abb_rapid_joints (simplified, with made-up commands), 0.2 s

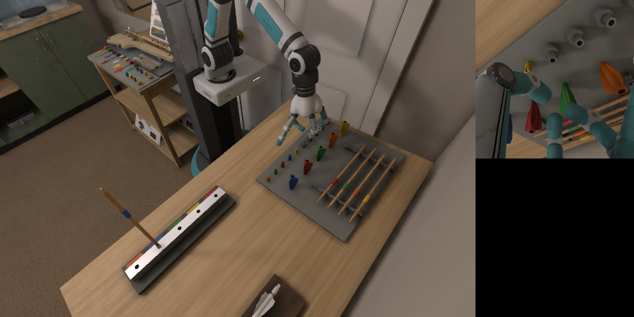R joints 3 16 104 -1 48 -10, 615 -34 105, 20 -3 -98, 97 13 19, 22, tips 0 -19 133, 113 -36 129, 11 15 133, -11 16 132, -113 -36 129. Torso joints 530. Base. Camera 977 -563 718, -55 34 -76, 63 76 -11
MoveAbsJ [3.1,16.4,104.3,-1.2,47.7,-9.7], v10, fine, tool0;
g_MoveTo 21.7;
Set_thumb [0.0,-18.9,132.7];
Set_index [112.6,-36.3,129.2];
Set_middle [10.9,14.8,132.6];
Set_ring [-11.3,15.6,132.2];
Set_little [-112.9,-36.5,128.9];
Set_torso [530.3];
Set_base [0.0,0.0,0.0];

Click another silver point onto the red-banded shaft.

MoveAbsJ [-3.1,18.6,101.5,-0.2,54.0,-3.5], v400, fine, tool0;
g_MoveTo 21.8;
Set_thumb [0.0,-19.0,132.7];
Set_index [112.7,-36.3,129.1];
Set_middle [11.0,14.9,132.5];
Set_ring [-11.3,15.7,132.2];
Set_little [-112.4,-36.6,129.4];
Set_base [-0.1,0.1,0.0];
